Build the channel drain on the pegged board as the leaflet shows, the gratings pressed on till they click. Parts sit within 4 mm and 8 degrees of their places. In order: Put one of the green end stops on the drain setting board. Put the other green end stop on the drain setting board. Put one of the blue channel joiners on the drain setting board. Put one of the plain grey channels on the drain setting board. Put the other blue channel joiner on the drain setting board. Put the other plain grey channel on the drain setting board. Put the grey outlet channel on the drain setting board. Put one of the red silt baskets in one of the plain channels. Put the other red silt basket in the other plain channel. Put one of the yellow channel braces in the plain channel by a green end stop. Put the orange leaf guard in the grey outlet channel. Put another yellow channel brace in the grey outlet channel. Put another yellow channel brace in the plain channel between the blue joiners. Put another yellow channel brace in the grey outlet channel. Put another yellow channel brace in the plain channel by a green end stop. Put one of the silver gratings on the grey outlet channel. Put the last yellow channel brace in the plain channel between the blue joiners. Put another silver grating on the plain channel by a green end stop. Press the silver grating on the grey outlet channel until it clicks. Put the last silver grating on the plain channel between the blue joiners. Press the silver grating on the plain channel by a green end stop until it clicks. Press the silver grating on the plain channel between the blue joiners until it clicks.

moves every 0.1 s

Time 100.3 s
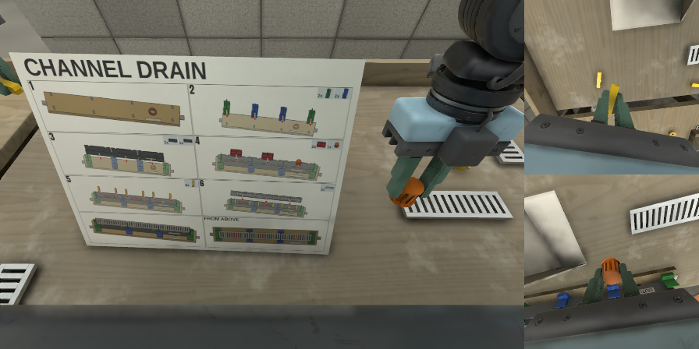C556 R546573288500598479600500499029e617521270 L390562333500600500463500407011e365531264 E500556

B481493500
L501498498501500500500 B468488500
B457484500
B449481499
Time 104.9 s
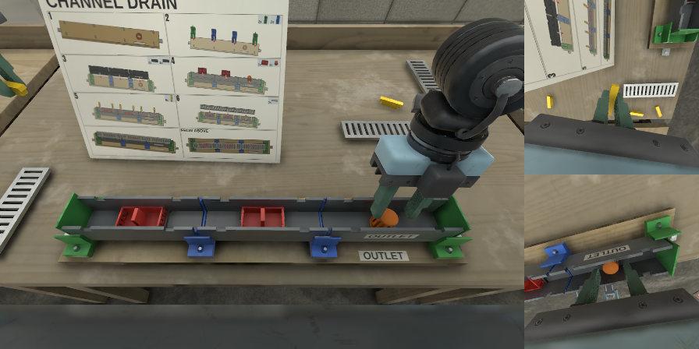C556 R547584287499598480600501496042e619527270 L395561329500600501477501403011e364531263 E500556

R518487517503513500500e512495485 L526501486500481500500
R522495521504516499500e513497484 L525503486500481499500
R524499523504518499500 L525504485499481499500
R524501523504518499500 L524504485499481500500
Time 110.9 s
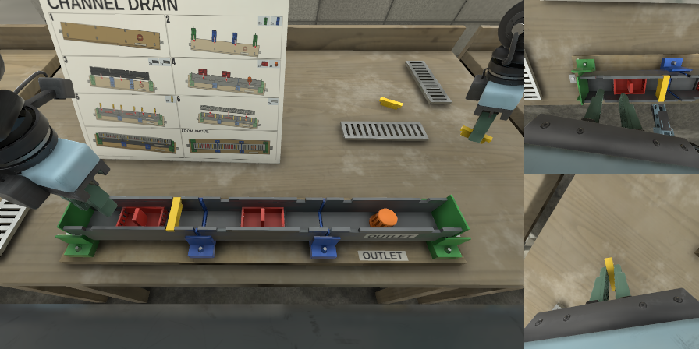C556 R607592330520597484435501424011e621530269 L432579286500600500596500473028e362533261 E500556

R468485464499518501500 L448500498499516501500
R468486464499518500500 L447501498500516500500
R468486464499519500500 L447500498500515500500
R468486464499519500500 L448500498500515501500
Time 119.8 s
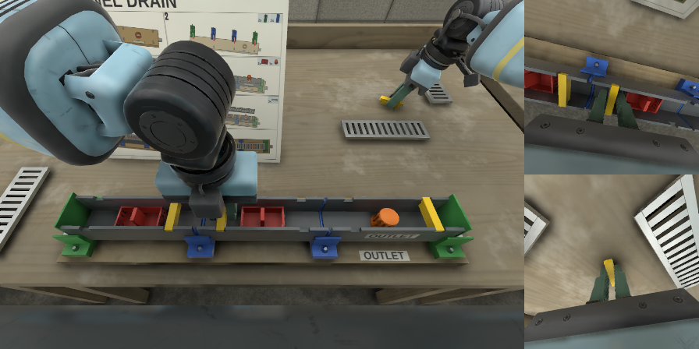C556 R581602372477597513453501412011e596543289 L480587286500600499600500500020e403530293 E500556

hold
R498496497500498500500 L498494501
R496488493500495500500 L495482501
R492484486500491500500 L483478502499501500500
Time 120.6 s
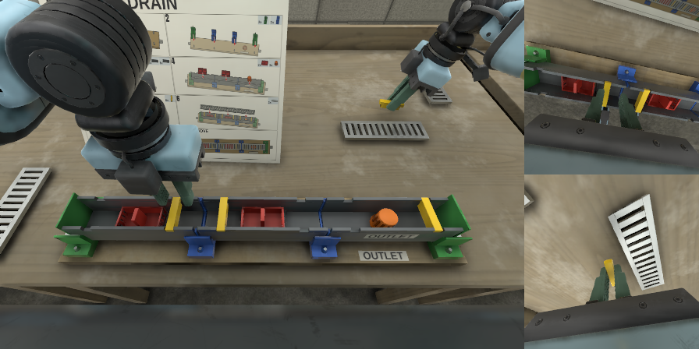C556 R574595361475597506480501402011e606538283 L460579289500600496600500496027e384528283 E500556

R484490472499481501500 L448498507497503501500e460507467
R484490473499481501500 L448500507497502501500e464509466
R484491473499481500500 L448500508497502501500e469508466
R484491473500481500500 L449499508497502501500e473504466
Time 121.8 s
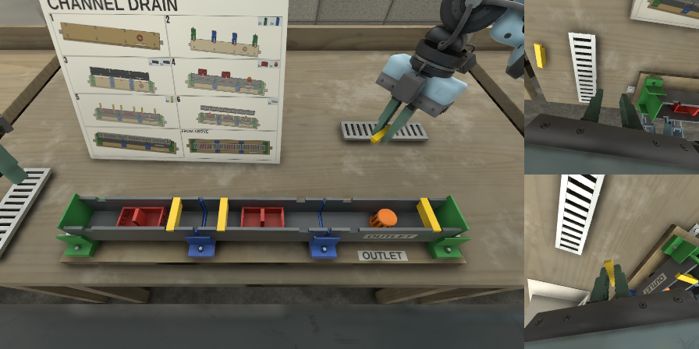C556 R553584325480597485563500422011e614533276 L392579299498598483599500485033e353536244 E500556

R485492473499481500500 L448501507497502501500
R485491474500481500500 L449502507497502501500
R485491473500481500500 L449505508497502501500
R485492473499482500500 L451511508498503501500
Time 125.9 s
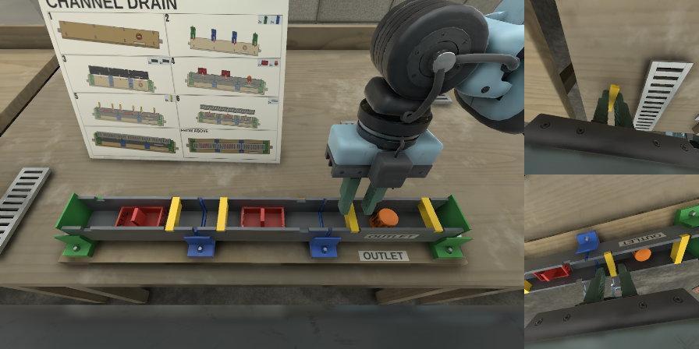C556 R530581286499597475600501499024e605530283 L356598305495597475598500480011e353541242 E500556

R500477500 L548480490500496500500
R500487500 L551481491500496500500
R500496500 L552483491499496500500
L553482491500496499500
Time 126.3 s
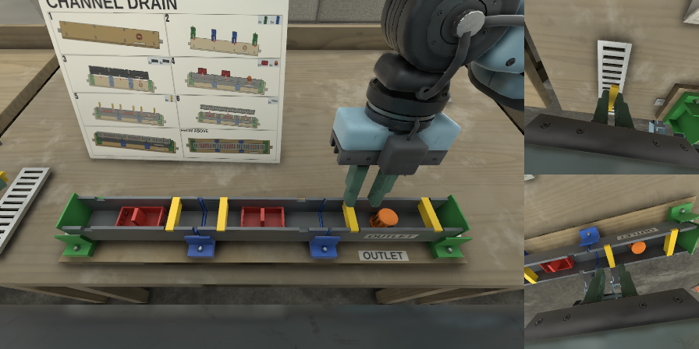C556 R530574286499597475600501499024e605527282 L380588300496597474599501486011e353539243 E500556

L552482490500496499500
L552482490500496499500e506492516
L552483491499496499500
L553483491499496499500
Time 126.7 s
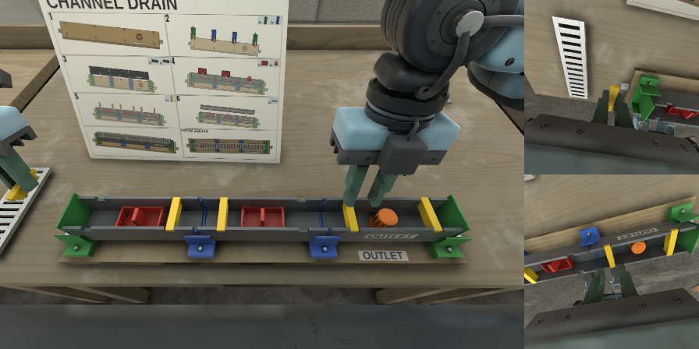C556 R530575286499597475600501499024e605527282 L400582296498597474600500492011e355536249 E500556

L553484491500495500500
Re499500500 L553486491500495500500e515490527
L548492491500496499500e516492526
L540498493500497499500e514496522
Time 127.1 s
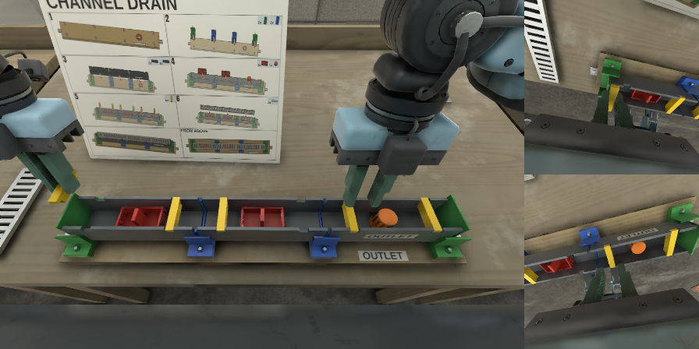C556 R530575286499597475600501499024e605527282 L422576292499597474600501498011e362533260 E500556

L527502495e510499516
L513502498e505499508
L505501499e502500503
L501500500e500500500
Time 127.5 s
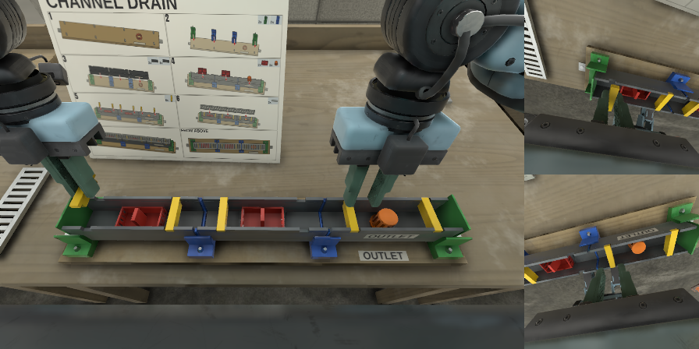C556 R530574286499597475600501499024e605527282 L430576290500597474600500500011e365532265 E500556

Le501499499
hold
hold
hold
L499505492500499500500
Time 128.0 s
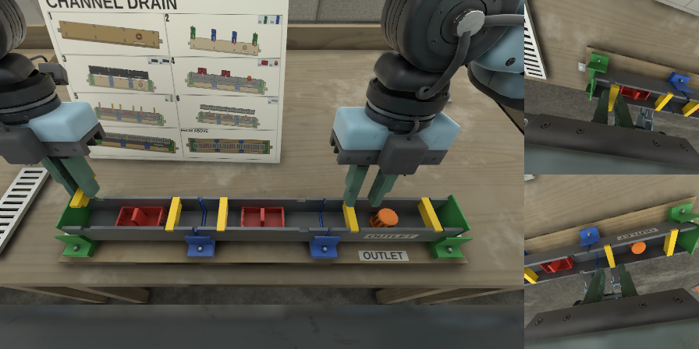C556 R530574286499597475600501499024e605527282 L430576291500597474600500500011e365532265 E500556

L498511486
L498513488499500500500
L499512495
L500512499
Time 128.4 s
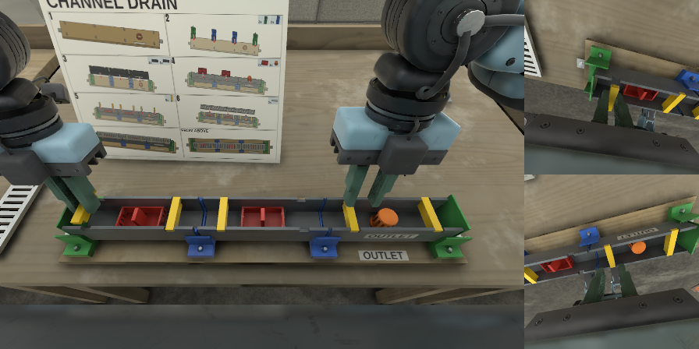C556 R530574286499597475600501499024e605527282 L429581286500596473600500500011e363534262 E500556

L500512500
L500512500
L500511500
L500507500
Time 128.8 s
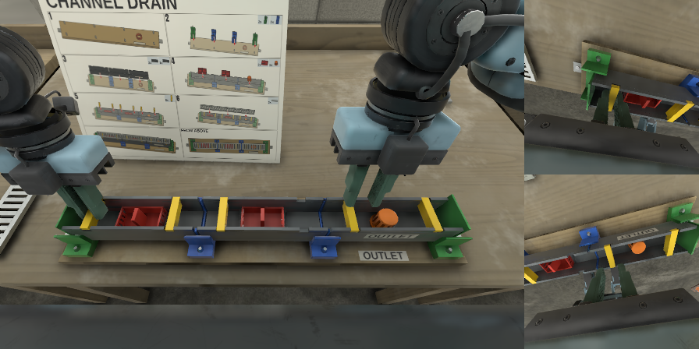C556 R530574286499597475600501499024e605527282 L429587286500596473600500500011e363536262 E500556

hold
hold
L500502500501500500513
hold
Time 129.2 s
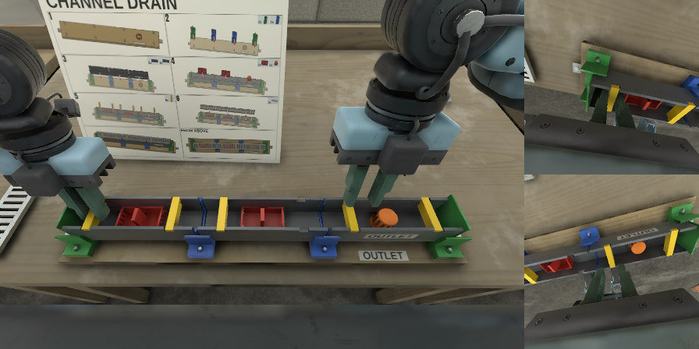C556 R530574286499597475600501499024e605527282 L429587286500596474600500500021e363537262 E500556

L500501500500500500500
hold
R506499505501500500505 L499493501500499500500
R516497513502500500500 L498481502
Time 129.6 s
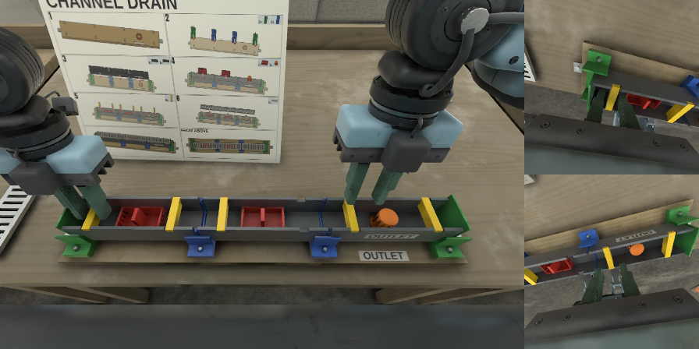C556 R532574287499597476600501499029e606527282 L429585286500596474600500501024e363536262 E500556

R526498521503500500508 L490474508501495500500
R535502528504500500500 L477474518503488500500
R539506532504500500507e522505482 L465479524503483501503
R539509532504500500500e519504483 L461486527503482501500
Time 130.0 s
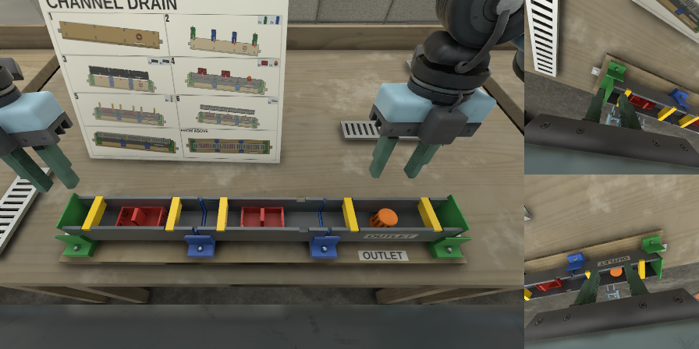C556 R547576300499598481600501499044e614529275 L418575295505597478598500520027e360534257 E500556

R539511532505500500508 L460492529504483501500
R539512532505500500500 L460497529504483502500e495497488
R539512532505500500508 L460499529503483502500e496499493
R539513532505500499500 L459500529503483502500e498501496
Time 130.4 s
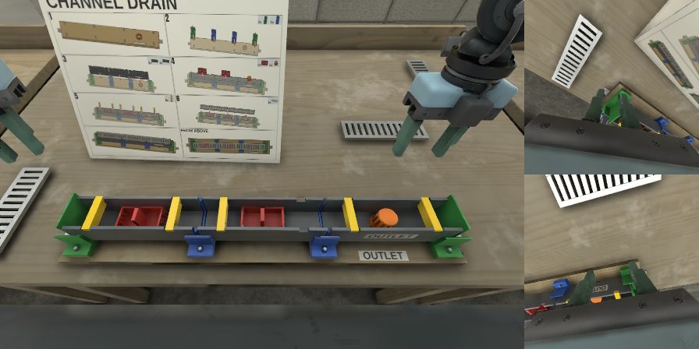C556 R565581314499599488600501499060e621532269 L400573308508598484589500545027e357533252 E500556

R539513532505500499508 L459501529503483502503e499500498
R539512533506500500500 L458500530504482503500
R539513532505500500507 L459500529504483503503
R539514532505500500500 L459501529503483503500
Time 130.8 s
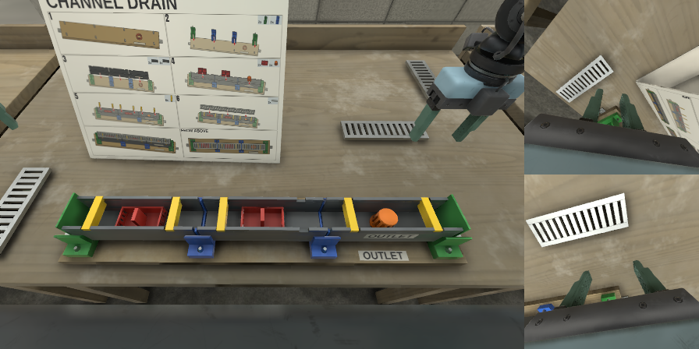C556 R583587328499600495600501500075e624535266 L382573320508599491574500567031e357533252 E500556

R534513529505500500505 L459502529503483503500
R526511523504500500500 L459503529503483503500
R517508515503500500500 L459507529502483504503
R508504507 L461513528502483504500e511499520
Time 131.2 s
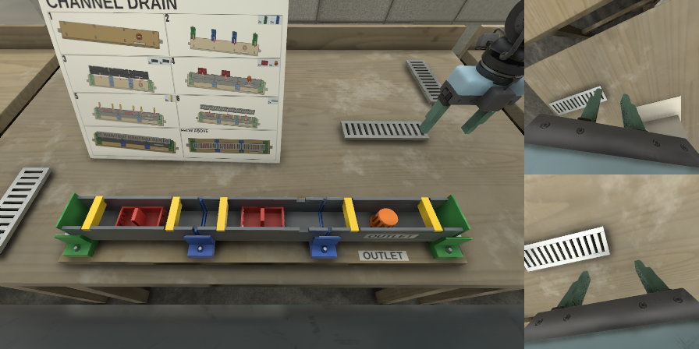C556 R593591336499600500600501500080e624538266 L363576333506600496554501584034e361533258 E500556

R503501502 L464521526502483504500e513501520
R500500501 L467527524503483504500
L472531520502484504500
L480530515501487503500
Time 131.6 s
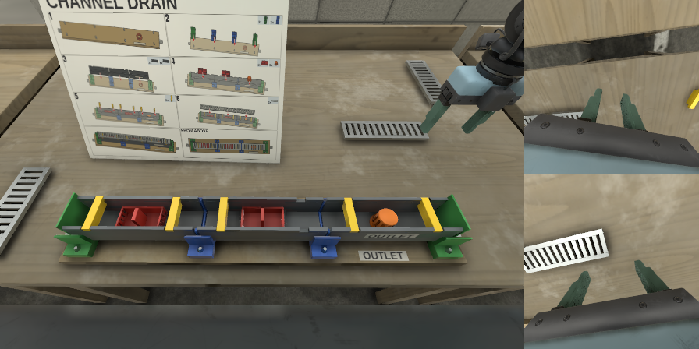C556 R594591337499600500600501500080e624538266 L350587342502600499531501595034e367535267 E500556

L489522509501492503500
L496510504501496502500
hold
L501500501
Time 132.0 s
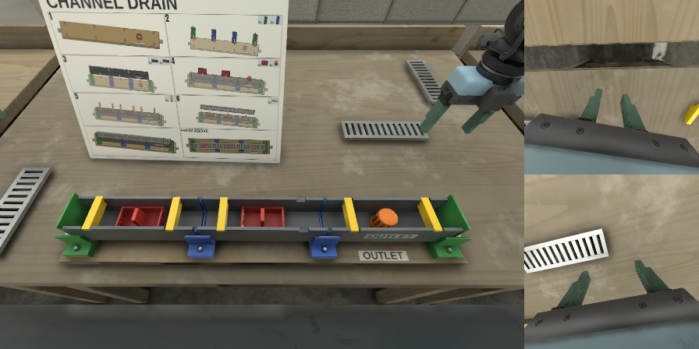C556 R594591337499600500600501500080e624538266 L348591344500600500526501597034e369538270 E500556

hold
B504499500
B513495500
B525490500
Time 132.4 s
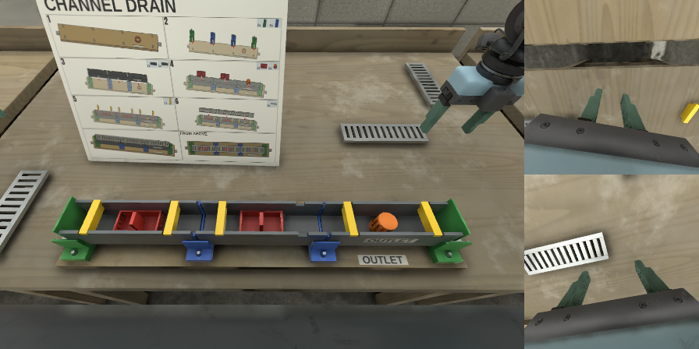C556 R594591337499600501600501500080e624538265 L348591344500600500526500597034e369538270 E500556

B537486501
B547482501
B554480501
B556479501
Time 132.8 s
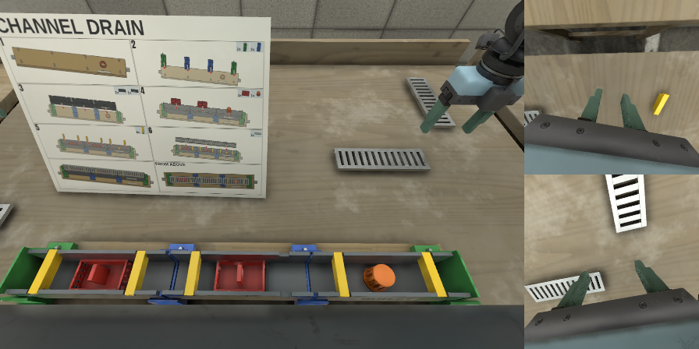C556 R594591337499600501600501500080e624538266 L348591344500600500526500597034e369538270 E500556

B555479501
B551480501
B543483500
B533488500
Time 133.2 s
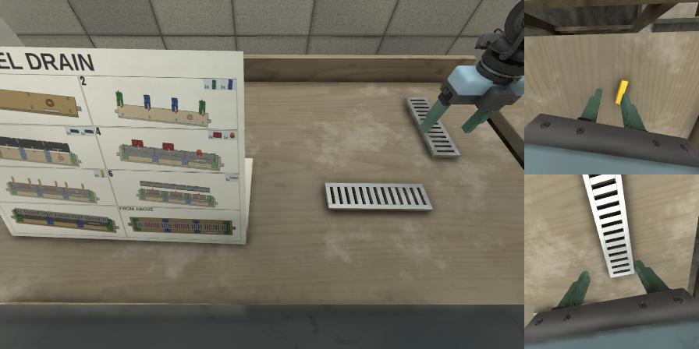C556 R593591336499600500600501500080e623538263 L348591344499600499526501597034e368538267 E500556

B521492500
B508497500
hold
hold
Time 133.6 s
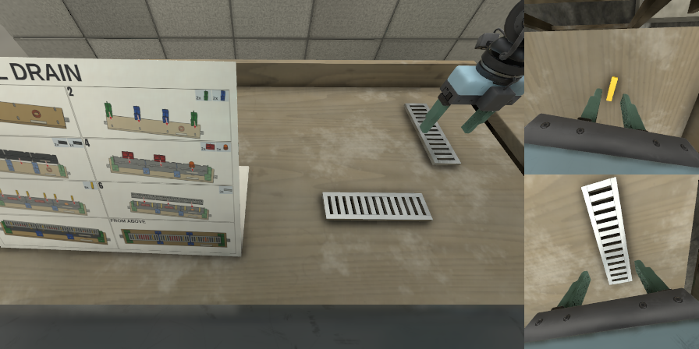C556 R594591337499600500600501500080e624538266 L348591344500600500526501597034e369538271 E500556

hold
hold
hold
hold
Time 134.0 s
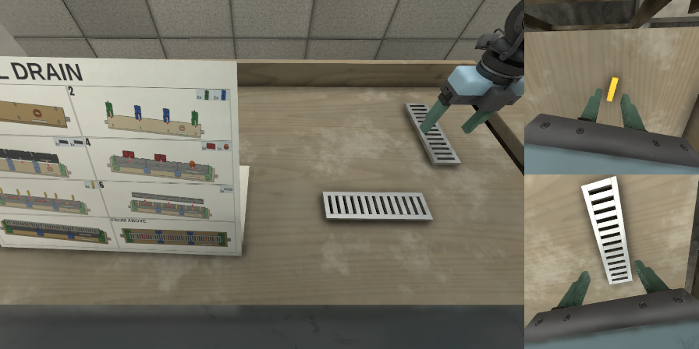C556 R594591337499600500600501500080e624538266 L348591344500600500526500597034e369538270 E500556

hold
R504512499 L502513501500501499500
R507525498500501499500 L503525502
R507529498 L503528501
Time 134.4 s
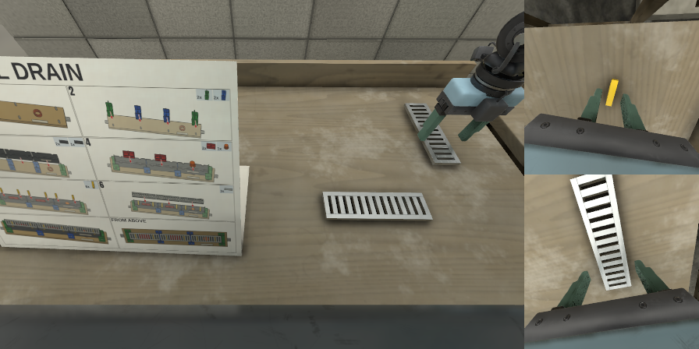C556 R596598336500600500600500499080e624540265 L348598344500600499527500596034e369540270 E500556

R504524499501500499468 L502523501501501500474
R502516499 L500515500
R500506499 L500506500
hold
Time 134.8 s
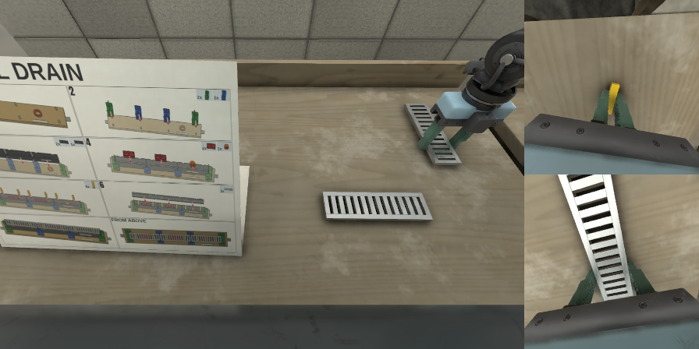C556 R596603336500600501600500499056e625542265 L349603345501600500528499596011e369543270 E500556

R500501500 L500501500
hold
L500501500500500500496
R500501500500500500490
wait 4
R500492500 L500492500
R500482500 L500483500
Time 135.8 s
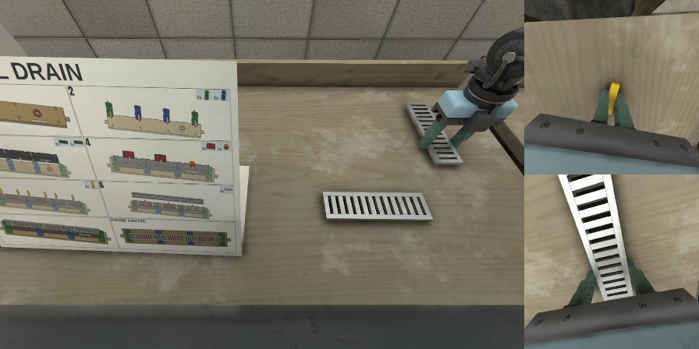C556 R596602336500600501600500499055e625542264 L349602344501600500528500596011e369543270 E500556

R500474500 L500475500
R500474500 L499476499
R500484500 L500485500
R500495500 L500495500
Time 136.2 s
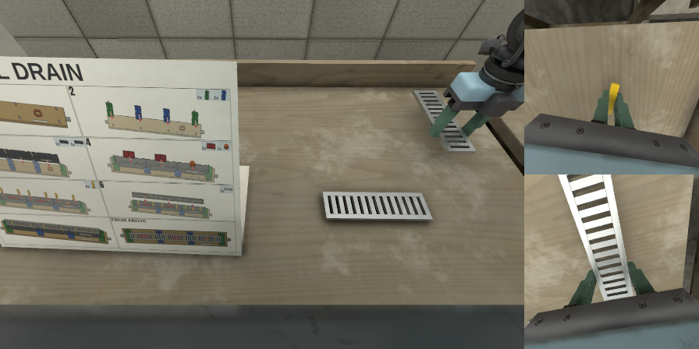C556 R596593336500600501600500499055e625539264 L349593345501600500528499596011e369539270 E500556

hold
hold
B499500500
B493500500
L500500500 B481500500
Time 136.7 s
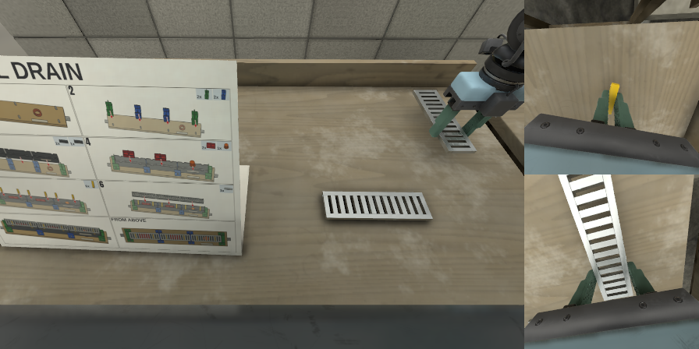C556 R596593335500600501600500499055e625539264 L349593344501600500528500596011e368539269 E500556

B468500500
B457500500
B448500500
B442500499
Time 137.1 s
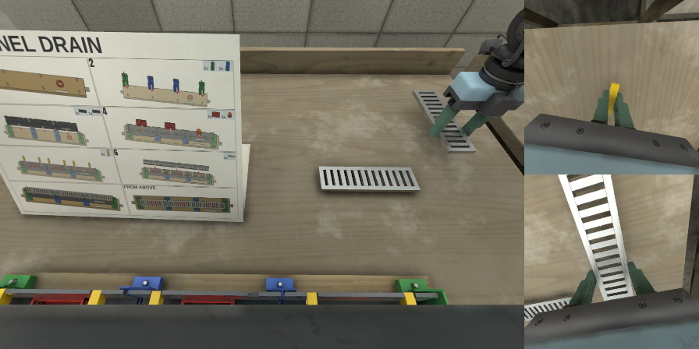C556 R596593336500600501600500499055e625539264 L349593344501600500528500596011e369539270 E500556

B439500499
B439500500
B442500500
B448500500
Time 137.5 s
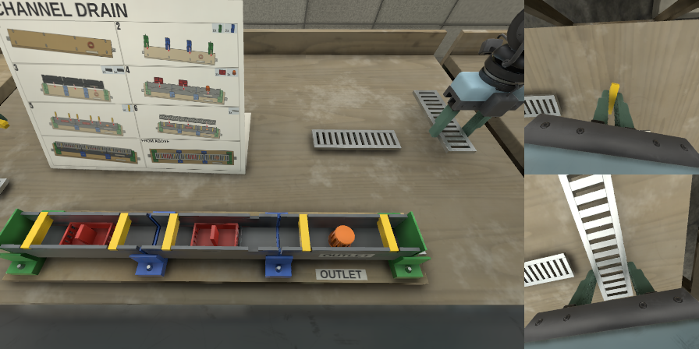C556 R596593336500600501600500499055e625539264 L349593345501600501528499596011e369539270 E500556

B458500500
B468500500
B481500499
B493500500
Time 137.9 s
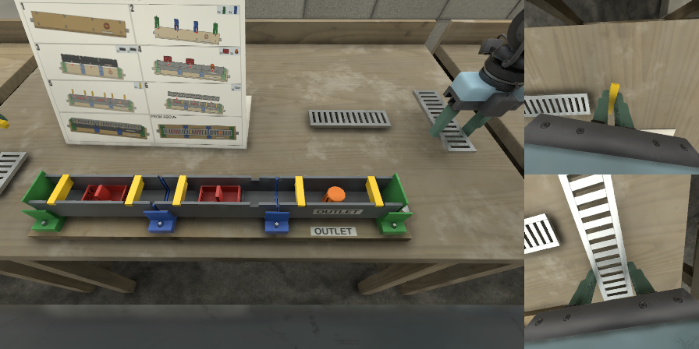C556 R596593336500600501600500499055e625539264 L349593345501600501528499596011e369540270 E500556

R500501503
hold
hold
hold
